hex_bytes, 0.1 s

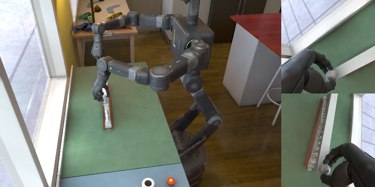R -270 857 1565, 9 93 37, -21 38 -90, 22, tips 15 28 124, 24 65 125, 6 65 125, -10 42 57, -22 42 52. L -204 859 1133, 37 92 8, 90 -38 20, 23, tips 16 -28 124, 24 -66 125, 6 -65 125, -10 -42 57, -22 -41 52. Base. Camera 1893, 0 59 80, 100 0 0

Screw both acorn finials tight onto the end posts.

7F68017FF8028EAA36ECD8008008008008008008008008008008008008008008008097FE7FC7F2708A3FEB6800800800800800800800800800800800800800800800800800800
